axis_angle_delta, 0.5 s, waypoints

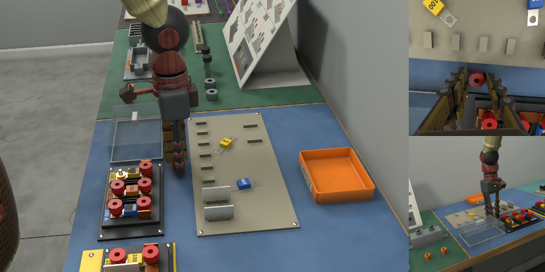R 515 179 29, 0 0 -100, 34 -94 0, 31. Camera 696 -511 583, -15 81 -57, 99 15 -4

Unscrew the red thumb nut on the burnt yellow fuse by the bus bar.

position: -0.5 -0.3 5.2; rotation: 0.00 -0.01 -1.00 12.6
